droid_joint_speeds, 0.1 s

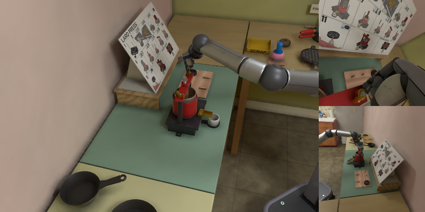R joints 111 0 -89 74 52 -61 29, 427 -563 207, 0 0 -100, -17 -98 0, 0, tips 18 37 68, 15 39 104, 5 36 62, -8 34 55. Torso joints 678. Base. Camera 1021 376 943, -33 -69 -65, -88 46 -5

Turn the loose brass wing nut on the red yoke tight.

[-0.15, 0.13, -0.15, -0.32, -0.18, -0.45, 0.75, 1.00, 0.000, 0.000, 0.000, 0.000, 0.000, 0.000, 0.000, 0.000, 0.000, 0.000, 0.000, 0.000, 0.000, 0.000, 0.000, 0.00]
